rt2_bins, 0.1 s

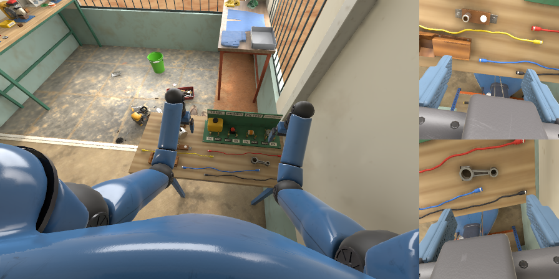R 559 -287 266, 0 0 -100, 0 -100 0, 94. L 559 219 266, 0 0 -100, 0 -100 0, 94. Base. Camera 100 7 956, 51 8 -85, 14 -99 0

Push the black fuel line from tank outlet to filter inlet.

0 128 128 128 128 128 128 0 128 128 128 128 128 128 0 137 118 130
